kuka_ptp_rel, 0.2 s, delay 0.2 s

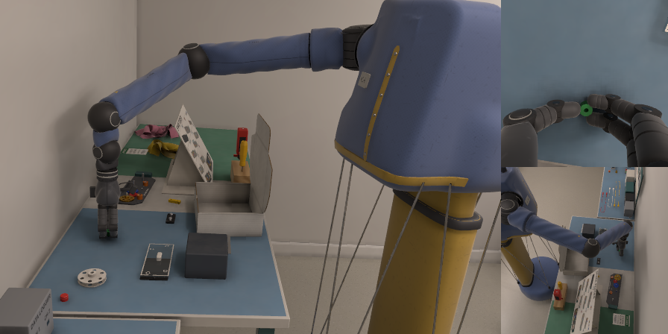R joints 80 30 -102 77 -70 -3 48, 859 -200 3, -1 3 -100, 2 100 3, 8, tips 0 -17 158, 15 13 160, -15 14 160. Torso joints 855. Camera 839 1090 666, -29 -90 -32, -96 28 8

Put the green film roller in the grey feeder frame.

PTP_REL {A1 0.69, A2 2.28, A3 0.34, A4 1.90, A5 -0.67, A6 0.11, A7 -0.44}
GRIP(0.0)
